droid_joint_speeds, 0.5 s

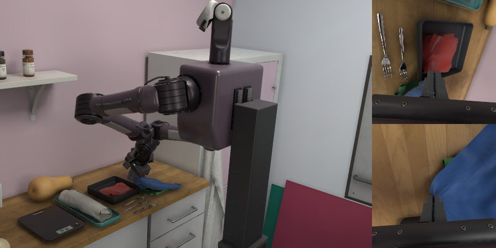R joints 24 1 -10 66 -54 -84 -28, 539 -120 934, 4 0 -100, -100 1 -4, 2. L joints 76 22 -116 104 -44 -50 68, 458 21 985, 53 -10 -84, 84 2 53, 2. Torso joints 940. Base. Camera -739 1156 1708, 60 -75 -27, -77 -64 6

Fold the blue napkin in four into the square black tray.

[-0.04, 0.02, 0.02, 0.09, -0.03, -0.01, 0.01, 0.97, 0.00, -0.02, 0.03, -0.01, -0.04, 0.00, 0.02, 0.98, 0.000, 0.000, 0.000, 0.000]
